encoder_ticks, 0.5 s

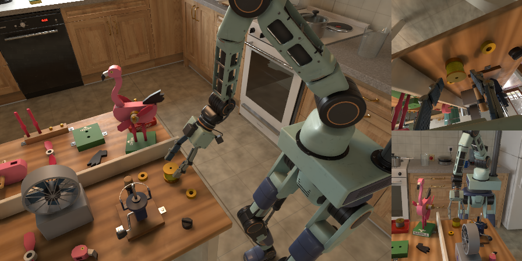R joints 33 40 -13 136 126 42 -166, 431 -227 67, 64 0 -77, 0 100 0, 77. Torso joints 393. Base. Camera 592 390 761, -28 -71 -65, -93 38 -1
2428,2498,1900,3595,3479,2530,163,77,393,0,0,2048

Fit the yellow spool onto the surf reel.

2381,2545,1865,3568,3494,2561,183,77,394,0,0,2048
